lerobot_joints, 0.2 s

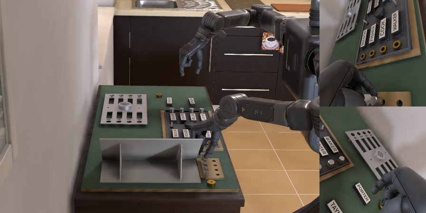R joints 87 83 -82 126 78 -57 21, 407 -297 144, 1 0 -100, 90 43 1, 35, tips 15 12 125, 15 81 126, 6 44 74, -10 40 66, -21 39 59. L joints 76 75 -89 124 72 -41 -8, 402 239 46, 15 9 -98, -53 85 -1, 3, tips 15 -34 124, 16 -60 125, 6 -44 70, -10 -40 62, -21 -39 56. Torso joints 282. Base. Camera 607 1761 804, -4 -93 -37, -100 3 3
{"right_j1.pos": 86.6, "right_j2.pos": 83.2, "right_j3.pos": -81.6, "right_j4.pos": 126.1, "right_j5.pos": 78.2, "right_j6.pos": -56.9, "right_j7.pos": 20.9, "right_grip.pos": 36, "right_thumb_x.pos": 14.8, "right_thumb_y.pos": 12.5, "right_thumb_z.pos": 124.6, "right_index_x.pos": 15.3, "right_index_y.pos": 80.9, "right_index_z.pos": 125.7, "right_middle_x.pos": 6.0, "right_middle_y.pos": 43.5, "right_middle_z.pos": 74.3, "right_ring_x.pos": -9.7, "right_ring_y.pos": 40.4, "right_ring_z.pos": 65.8, "right_little_x.pos": -21.4, "right_little_y.pos": 38.9, "right_little_z.pos": 59.5, "left_j1.pos": 75.8, "left_j2.pos": 74.9, "left_j3.pos": -89.4, "left_j4.pos": 123.9, "left_j5.pos": 72.4, "left_j6.pos": -41.1, "left_j7.pos": -8.5, "left_grip.pos": 3, "left_thumb_x.pos": 15.0, "left_thumb_y.pos": -33.8, "left_thumb_z.pos": 124.0, "left_index_x.pos": 15.6, "left_index_y.pos": -60.3, "left_index_z.pos": 125.2, "left_middle_x.pos": 6.4, "left_middle_y.pos": -43.9, "left_middle_z.pos": 70.4, "left_ring_x.pos": -9.6, "left_ring_y.pos": -40.4, "left_ring_z.pos": 62.3, "left_little_x.pos": -20.7, "left_little_y.pos": -39.2, "left_little_z.pos": 55.9, "t1.pos": 281.6, "forward.pos": 0.0, "left.pos": 0.0, "turn_left.pos": 0.0}

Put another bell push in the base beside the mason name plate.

{"right_j1.pos": 86.6, "right_j2.pos": 83.2, "right_j3.pos": -81.6, "right_j4.pos": 126.0, "right_j5.pos": 78.2, "right_j6.pos": -56.8, "right_j7.pos": 20.9, "right_grip.pos": 36, "right_thumb_x.pos": 14.9, "right_thumb_y.pos": 11.7, "right_thumb_z.pos": 124.7, "right_index_x.pos": 15.3, "right_index_y.pos": 81.1, "right_index_z.pos": 125.7, "right_middle_x.pos": 5.7, "right_middle_y.pos": 43.7, "right_middle_z.pos": 73.9, "right_ring_x.pos": -9.8, "right_ring_y.pos": 40.3, "right_ring_z.pos": 65.6, "right_little_x.pos": -21.3, "right_little_y.pos": 38.9, "right_little_z.pos": 59.2, "left_j1.pos": 78.7, "left_j2.pos": 69.1, "left_j3.pos": -87.0, "left_j4.pos": 122.5, "left_j5.pos": 73.2, "left_j6.pos": -46.1, "left_j7.pos": -4.8, "left_grip.pos": 0, "left_thumb_x.pos": 16.0, "left_thumb_y.pos": -43.6, "left_thumb_z.pos": 121.1, "left_index_x.pos": 17.1, "left_index_y.pos": -50.3, "left_index_z.pos": 122.3, "left_middle_x.pos": 6.4, "left_middle_y.pos": -43.9, "left_middle_z.pos": 67.4, "left_ring_x.pos": -9.6, "left_ring_y.pos": -40.4, "left_ring_z.pos": 59.3, "left_little_x.pos": -20.0, "left_little_y.pos": -40.0, "left_little_z.pos": 54.0, "t1.pos": 281.6, "forward.pos": 0.1, "left.pos": 0.0, "turn_left.pos": 0.0}
